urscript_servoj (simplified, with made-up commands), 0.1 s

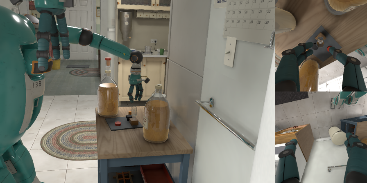R joints -27 113 65 115 -59 103 131, 297 -367 1155, 0 -1 -100, 0 100 -1, 126, tips 0 -75 146, 12 74 147, -12 74 147. L joints 67 67 -71 71 -91 71 -106, 518 427 806, 0 0 -100, -55 -83 -1, 43, tips 0 30 145, 12 -29 147, -12 -29 147. Torso joints 477. Base. Camera 440 -906 1238, 7 96 -28, 100 -6 3
right: servoj([-0.4658, 1.9679, 1.1367, 2.0097, -1.0290, 1.8035, 2.2789])
right: rq_move(0)
right: set_thumb([0.000, -0.075, 0.146])
right: set_index([0.012, 0.074, 0.147])
right: set_middle([-0.012, 0.074, 0.147])
left: servoj([1.1647, 1.1780, -1.2371, 1.2423, -1.5878, 1.2442, -1.8435])
left: rq_move(169)
left: set_thumb([0.000, 0.030, 0.145])
left: set_index([0.012, -0.029, 0.147])
left: set_middle([-0.012, -0.029, 0.147])
set_torso([0.477])
set_base([0.000, 0.000, 0.0000])

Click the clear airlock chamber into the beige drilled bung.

right: servoj([-0.4676, 1.9688, 1.1351, 2.0095, -1.0296, 1.8020, 2.2779])
left: servoj([1.1347, 1.1539, -1.2428, 1.2050, -1.5951, 1.2092, -1.8645])
left: set_middle([-0.012, -0.029, 0.146])
